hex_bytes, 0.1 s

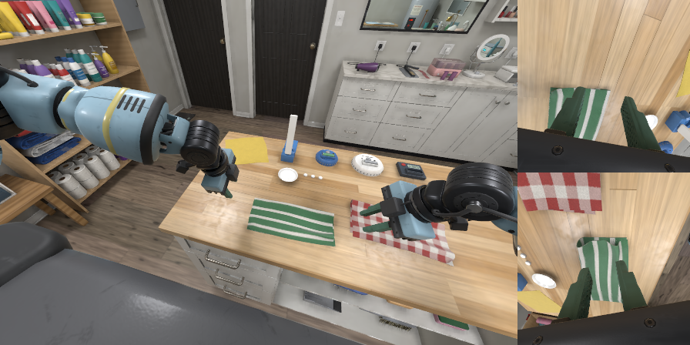R 275 411 239, -31 91 27, -9 26 -96, 30. L -84 418 358, 16 95 26, 21 -29 93, 44. Base. Head 15 45. Camera 1394, 0 71 71, 100 0 0

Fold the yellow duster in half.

800800800800800800BA482F87F8397F78378A98AA800800800800800
